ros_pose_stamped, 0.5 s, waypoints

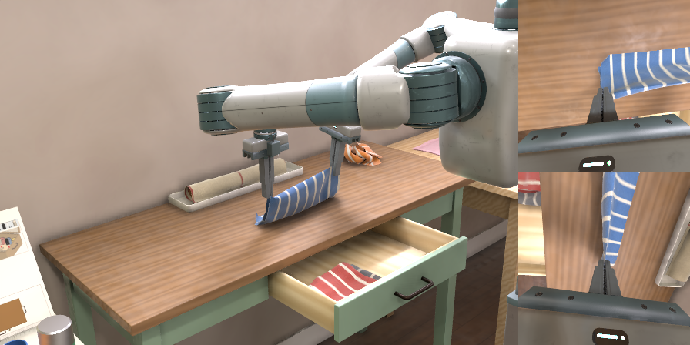R 649 -119 965, 15 0 -99, 99 -1 15, 3. L 645 159 973, 1 0 -100, -1 -100 0, 1. Base. Camera -589 1182 1622, 73 -59 -34, -64 -77 -4
right_pose: {position: {x: 0.6495, y: -0.1192, z: 0.9646}, orientation: {x: 0.708, y: 0.702, z: 0.052, w: 0.052}}
right_gripper: {position: 0.0028}
left_pose: {position: {x: 0.6453, y: 0.1587, z: 0.9727}, orientation: {x: 1.000, y: -0.004, z: 0.003, w: 0.002}}
left_gripper: {position: 0.0012}
base: {forward: 0.0000, left: 0.0000, turn_left: 0.000}

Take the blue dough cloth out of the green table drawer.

right_pose: {position: {x: 0.5871, y: -0.1180, z: 0.9160}, orientation: {x: 0.704, y: 0.699, z: 0.090, w: 0.091}}
right_gripper: {position: 0.0025}
left_pose: {position: {x: 0.5813, y: 0.1591, z: 0.9212}, orientation: {x: 1.000, y: -0.004, z: 0.002, w: 0.001}}
left_gripper: {position: 0.0009}
base: {forward: -0.0001, left: 0.0000, turn_left: 0.000}
